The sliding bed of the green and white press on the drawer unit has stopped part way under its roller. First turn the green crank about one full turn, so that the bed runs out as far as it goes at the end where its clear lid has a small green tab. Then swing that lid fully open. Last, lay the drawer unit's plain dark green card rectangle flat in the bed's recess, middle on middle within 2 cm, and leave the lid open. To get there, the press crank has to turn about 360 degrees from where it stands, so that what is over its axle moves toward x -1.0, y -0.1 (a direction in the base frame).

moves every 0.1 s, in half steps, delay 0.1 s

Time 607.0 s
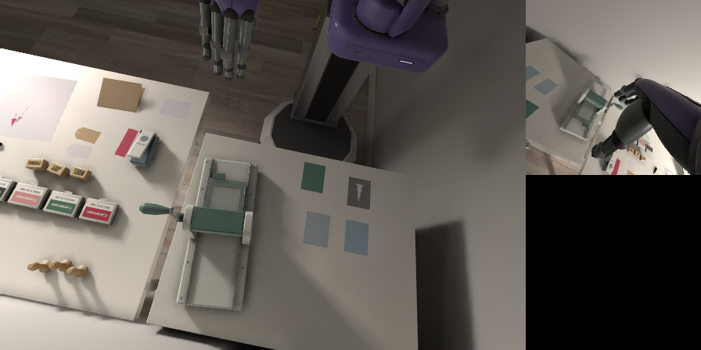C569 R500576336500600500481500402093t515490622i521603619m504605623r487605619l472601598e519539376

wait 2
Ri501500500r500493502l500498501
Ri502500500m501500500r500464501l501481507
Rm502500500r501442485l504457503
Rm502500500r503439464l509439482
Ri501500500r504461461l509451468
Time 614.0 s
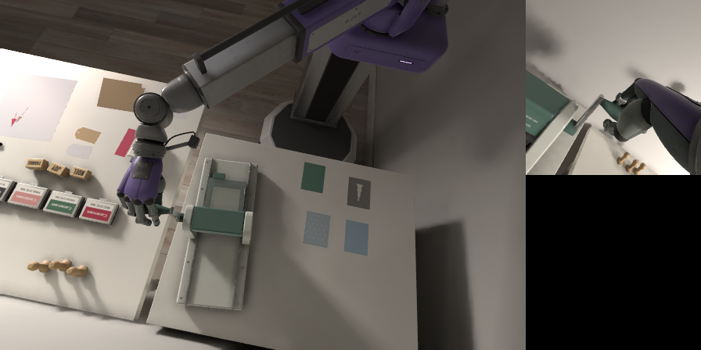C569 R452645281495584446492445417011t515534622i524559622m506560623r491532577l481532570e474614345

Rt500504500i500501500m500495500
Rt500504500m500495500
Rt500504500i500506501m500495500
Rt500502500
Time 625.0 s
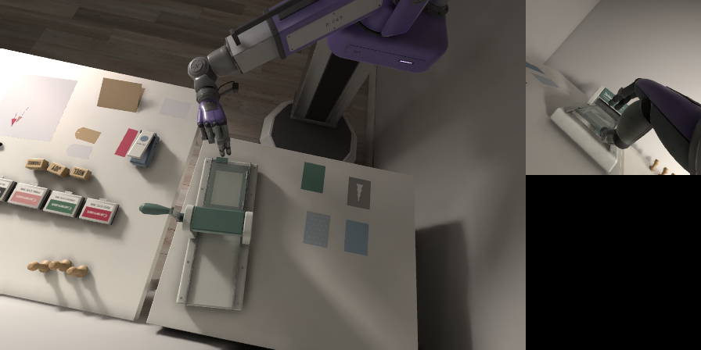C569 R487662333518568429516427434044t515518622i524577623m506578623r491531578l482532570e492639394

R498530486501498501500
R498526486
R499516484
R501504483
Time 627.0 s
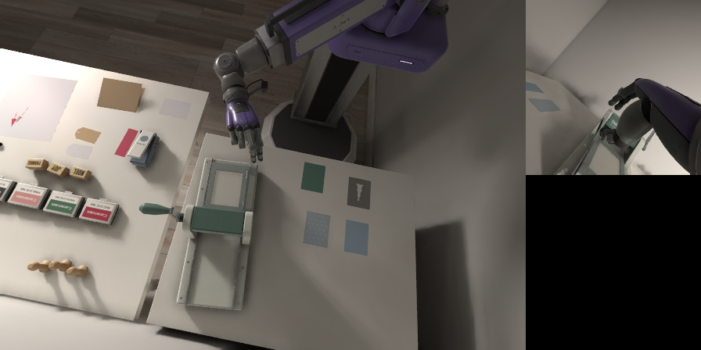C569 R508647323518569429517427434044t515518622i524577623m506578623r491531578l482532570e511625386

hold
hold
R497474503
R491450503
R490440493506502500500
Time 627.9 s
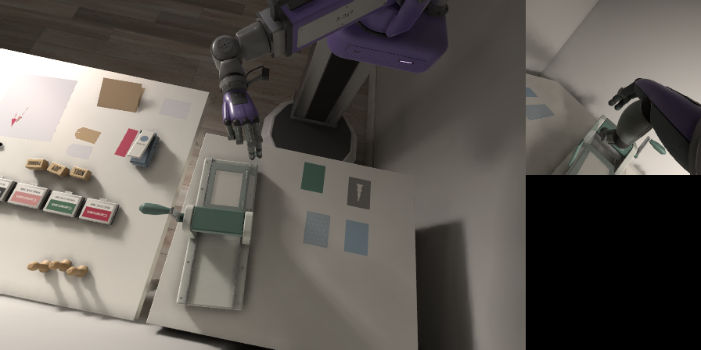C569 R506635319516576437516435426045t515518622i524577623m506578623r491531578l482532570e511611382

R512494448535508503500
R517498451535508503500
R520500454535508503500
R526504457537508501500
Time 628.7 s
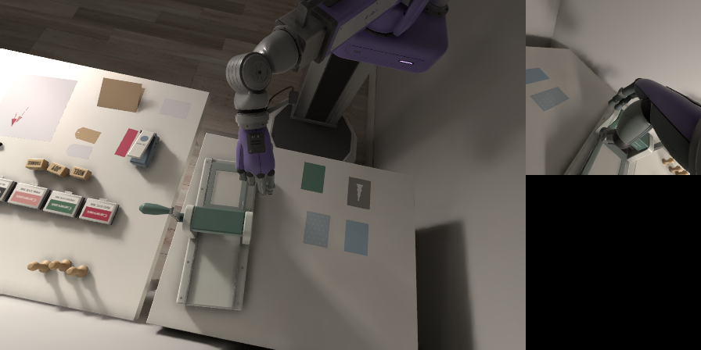C569 R513636301510598481508480402045t515518622i524577623m506578623r491531578l482532570e521592353

R542522480537508501500
R547526486537506501500
R548528490535506503500
R551534496537508501500
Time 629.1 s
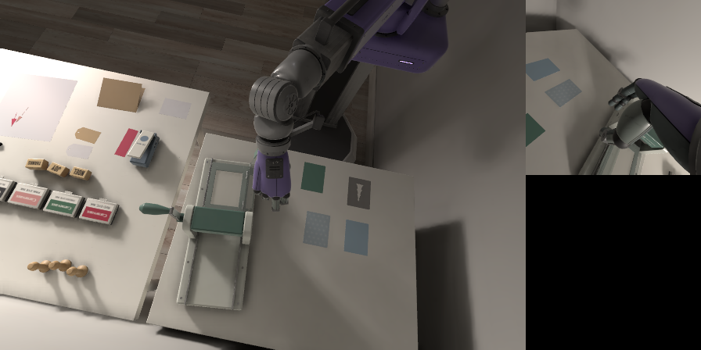C569 R523641297508599511502511401045t515518622i524577623m506578623r491531578l482532570e529590339

R552536500537508501500
R554540508537506501500
R556542513538506503500
R557546518538506503500
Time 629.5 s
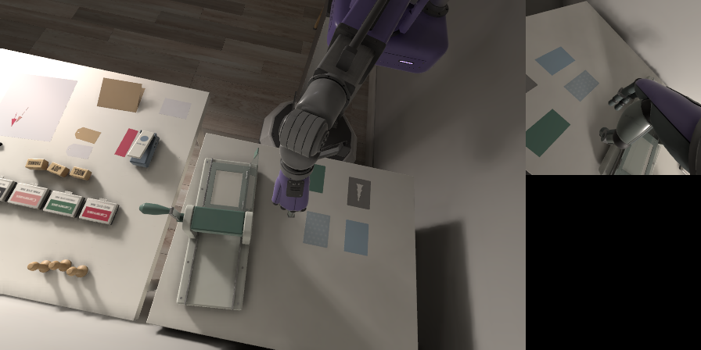C569 R534649298508593537496537407045t515518622i524577623m506578623r491531578l482532570e540593327

R559550522537508501500
R557552529537508501500
R555554533535506503500
R551550534531506501500
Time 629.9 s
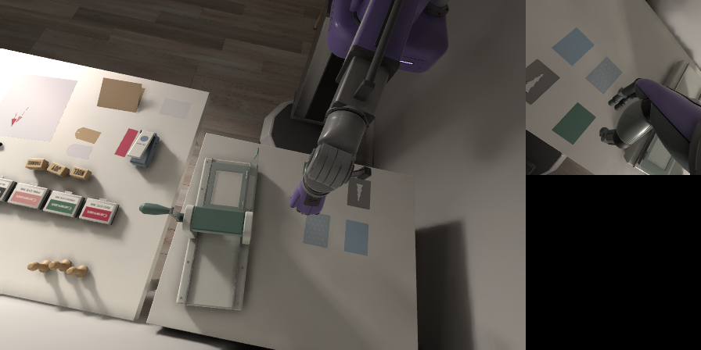C569 R546660303509579561491561421045t515518622i524577623m506578623r491531578l482532570e550601319

R541542533524504499500
R525524521514502500500
hold
hold
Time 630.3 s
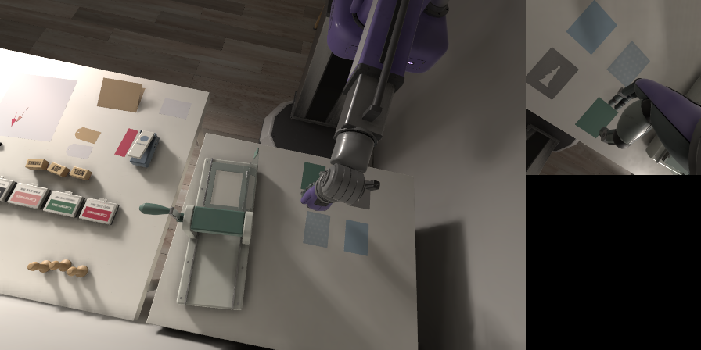C569 R555668310510567574488574434045t515518622i524577623m506578623r491531578l482532570e558610316

hold
hold
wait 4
R497500503
hold
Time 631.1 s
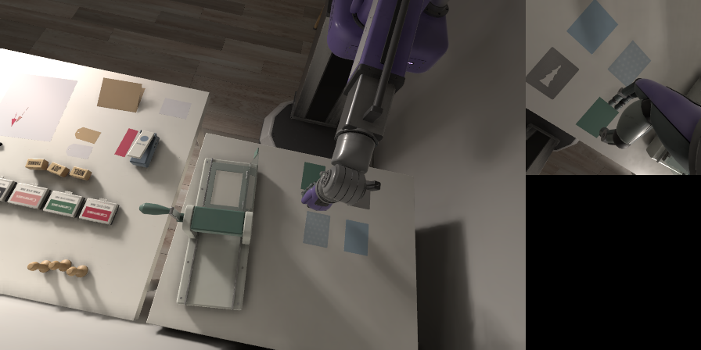C569 R555668310510567574488574434045t515518622i524577623m506578623r491531578l482532570e558610315

hold
hold
R500520500500502500500
R501542499
R500544500
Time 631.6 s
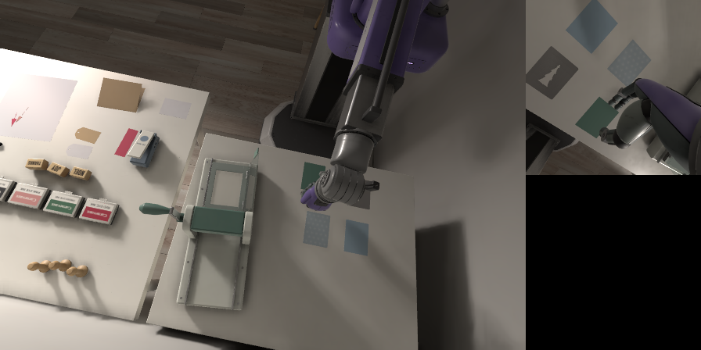C569 R555670310511567574487574434045t515518622i524577623m506578623r491531578l482532570e558612315

R500532503
R501518510
R504506519
R505502531i500504500
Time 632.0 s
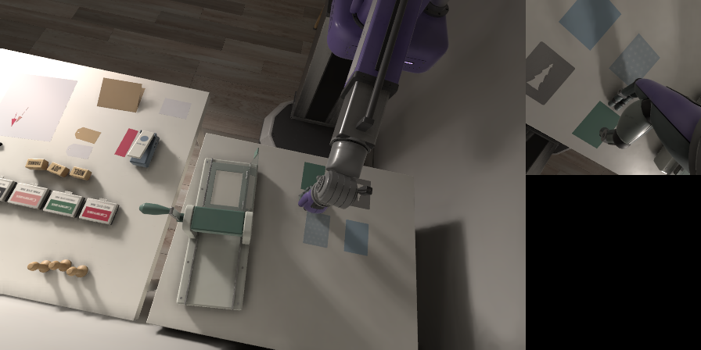C569 R555677310511567574487574434043t515518622i523574623m506576623r491531578l482532570e558618316

R507502540m500502500
R507502543i501506500m500503500
R508502544
R507500543i501507501
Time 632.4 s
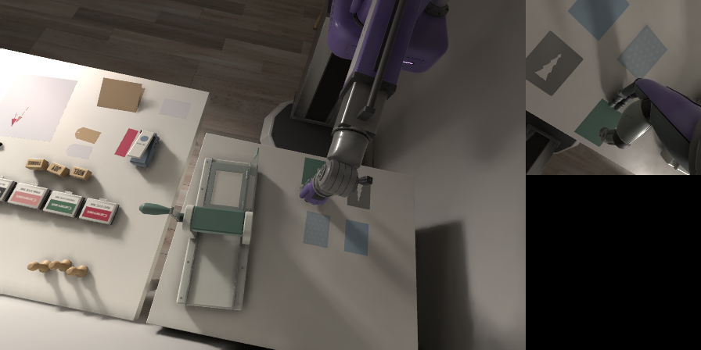C569 R557677317511567573487574434042t515518622i523574623m506576622r491531578l482532570e559618322

R507502543501500499500i501508500m501504501
R507502543i501508500
R506498538
R503488524i501508500m500503501
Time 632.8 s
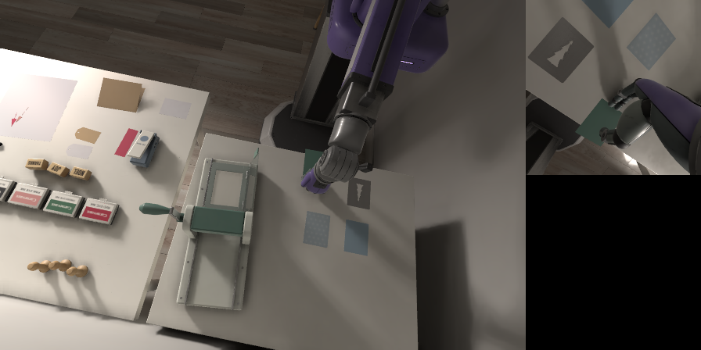C569 R558677325511567573487574434044t515518622i523575623m507577622r491531578l482532570e561617331

R501480507i501507500
R500484500i501502500m499499500
R499492499i500497500
Ri499495500m500498500
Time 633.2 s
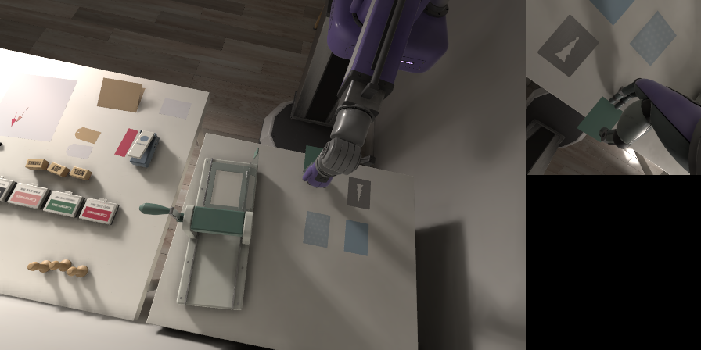C569 R559674328511567573487574434049t515518622i524583623m507580623r491531578l482532570e561615333

hold
hold
R488480481490494495500t500498500i500500501m500499500
R476462462479490492500t501504499i500497500m500496499r500500499l501500500
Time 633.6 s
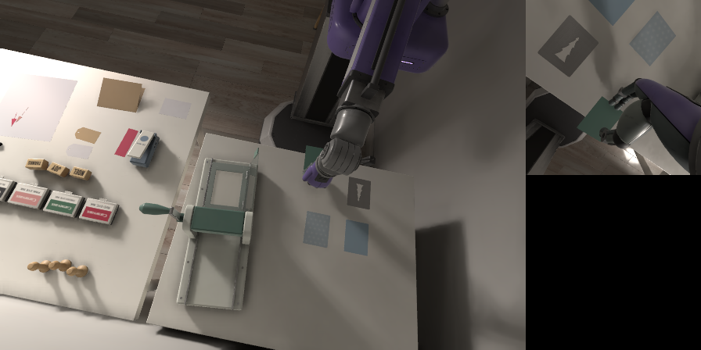C569 R559674328511567574487574434046t515517622i524578623m506578623r491531578l482532570e561615333

R469452455473486489500t500499500i500499500m500499500r500500499l501500501
R468452456471484489500t500502500i500502500m500499500r500500499
R467456459468484486500i500499500r500500501
R469460466468484486500t500505499i500496499m500497499r500500499l500501500
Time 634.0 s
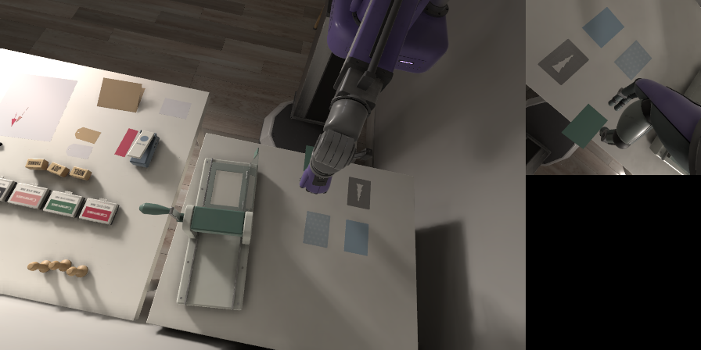C569 R553665318510578562499562422044t515518622i524577623m506576623r491531578l482532570e554606332

R470464473466484487500t501512497i499491499m500493498r500499496l501500498
R472468479466484487500t500501500i500498500m500499500r500500499l500500501
R474472484468484486500t500502500i500499500m500499500l501500500
R476476489468484486500t500496501i501502500m500502501l500501502
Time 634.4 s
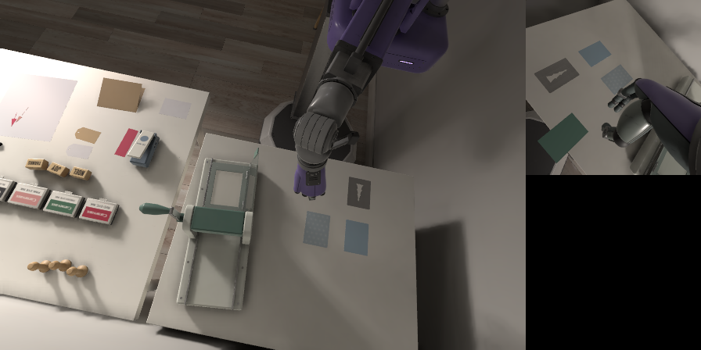C569 R546658311512590542515541410031t515526620i523572623m506571622r491531577l482532569e545601336

R477482496468484486500t500498501
R481486504468484486500t500499501i500500501
R484492509468484486500t500503500i500499500m500499500l501500500
R485496516466484487500t500501500i500501500
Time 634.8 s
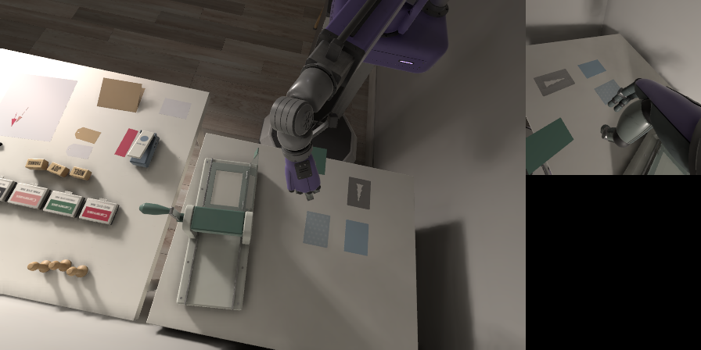C569 R542654309517596522529516406036t515522622i524573623m506573623r491532578l482532570e536601343

R488500522466482487500i500499500
R492504529469482488500i500499500m500499500l500500501
R495512535469484488500t500504499m500499500
R497516541468484486500t500501500i500498500
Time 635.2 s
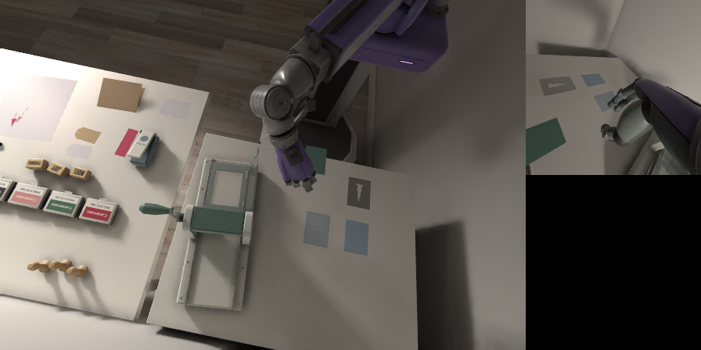C569 R540654312525597501542490410034t515523622i524572623m506572623r491532578l482532570e529606354

R503520547468482486500t500503500i500498500m500499500
R504524551468482486500t500507498i499495499m500496499r500499497l501500498
R508530555469484488500t500500501i500499500m500500501r500499500l501500500
R511534561471484486500t500504499i500497500m500498500r500499499l501500499
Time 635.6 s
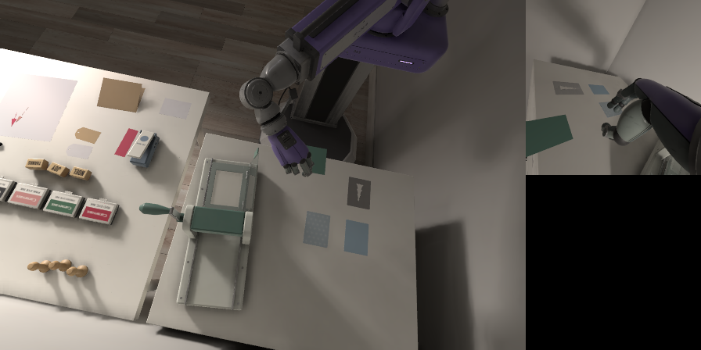C569 R540658321535592481550465421028t515527621i524570623m506570622r491531578l482532570e524617366

R516538567471482486500t500497501i500501500m500500501r500500501l500501502
R519542573469482488500t500503500i500499500m500498500l500500501
R523548577469482488500t500498501i500501500m500499500
R526550577471482486500
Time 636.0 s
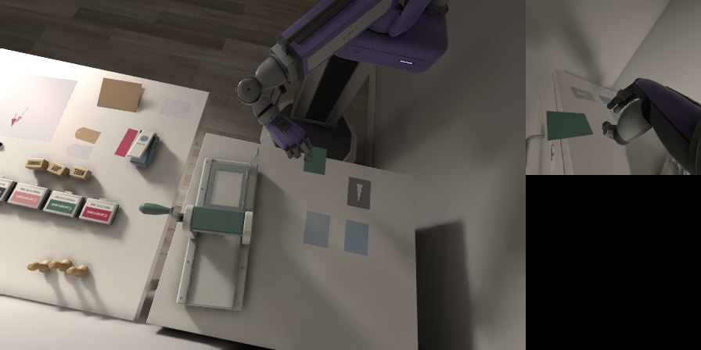C569 R544666335546582465554443438025t515528621i523568623m506569623r491531578l482532570e522632379

R524546570476484489500i500499500
R522540559482486492500i500499500
R514524536490490495500
hold
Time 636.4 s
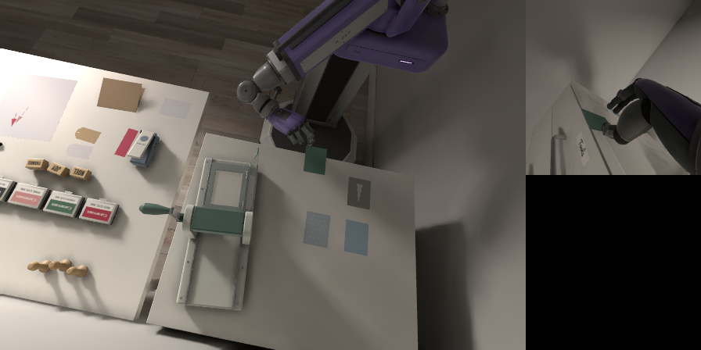C569 R549675349557569456554428457026t515527622i523568623m506568623r491531578l482532570e523647390

hold
hold
hold
hold
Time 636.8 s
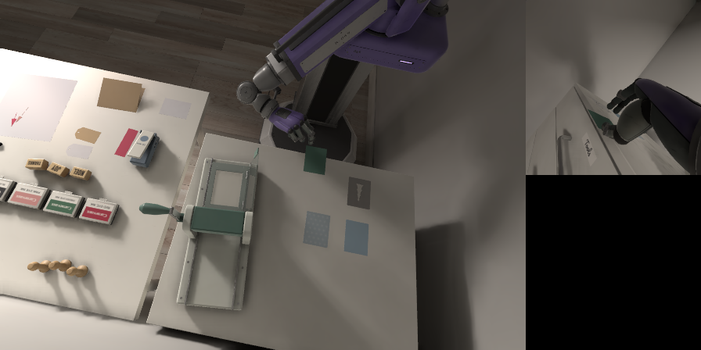C569 R550676351558569456555427459026t515527622i523568623m506568623r491531578l482532570e522648391

hold
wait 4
R501526501
R504546502
R512540495
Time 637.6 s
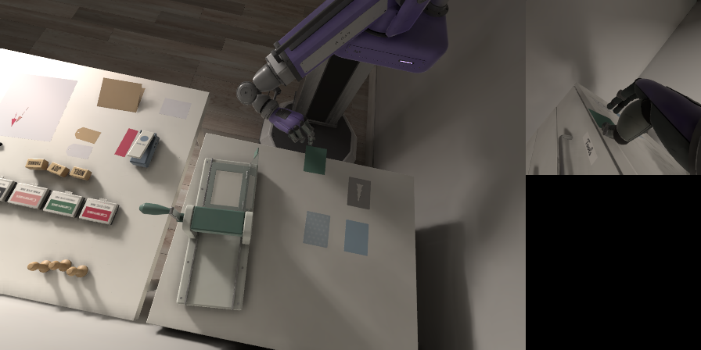C569 R550678351558569456555427458026t515527622i523568623m506568623r491531578l482532570e522650390

R520522487
R525508482501502501500
R525502482t500501500m500499500
R523498484
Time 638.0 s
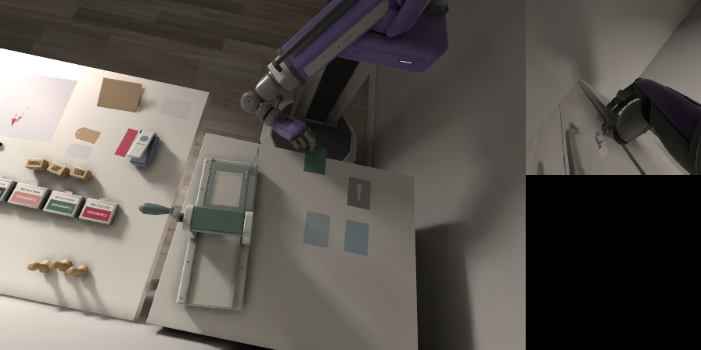C569 R554684348558569456555428458026t515527622i523568623m506568623r491531578l482532570e525655389

R517496486t500502500i500499500m500498500
R510492493m500499500
R503492497t500506498i500498499m500497499r500500498l501500499
R500492500t500501500i500499500m500499500r500500499l500501501
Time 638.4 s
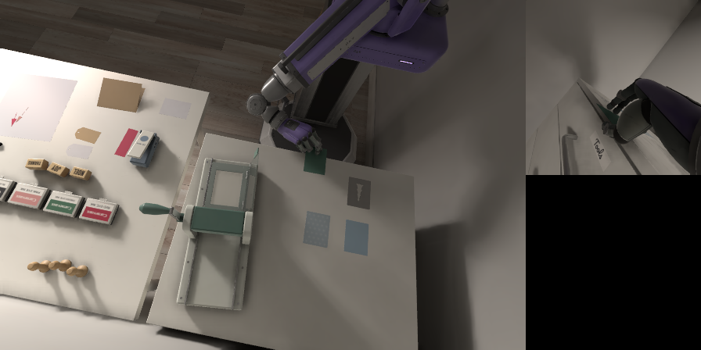C569 R558683346557569456555428458023t515529622i523567623m506567623r491531578l482532570e529654387

R500492500t500504500i500497500m500496500
Ri500499501m500496501
Ri500497500
Ri500499500m500499500l501500500
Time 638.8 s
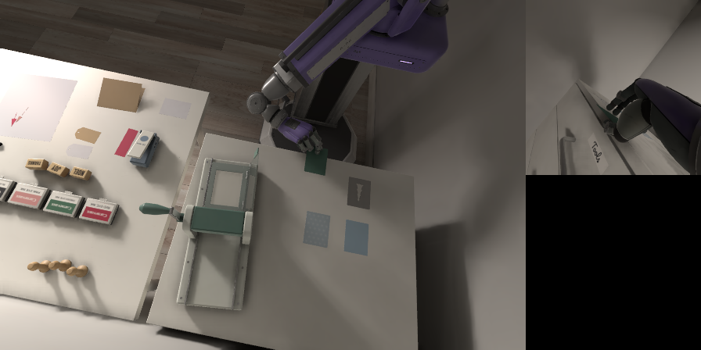C569 R558682345557569456555428458016t515533622i523565623m506563623r491531578l481532571e529653387

Rt500506498i500496499m500497498r500499497l501499498
Rt500502500m500496500r499500500l501500500
Rt500503500i500497499m500495500r500500501
Ri500499500
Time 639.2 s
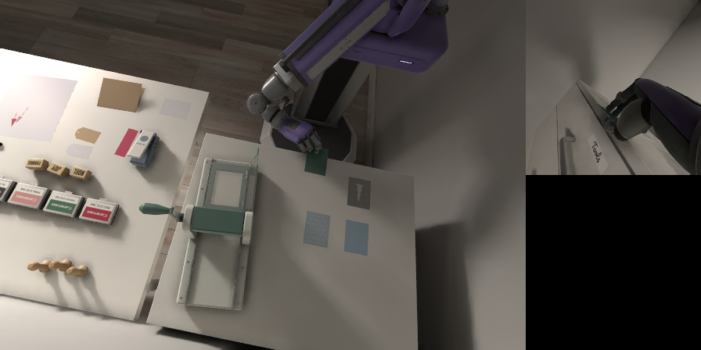C569 R558682345557569456555428458009t515537621i523561622m506560622r491531577l482532569e529653387

Rt500503500m500495500
Rt500503500m500495500
Rt500503500i500499500m500495500
Rt500503500
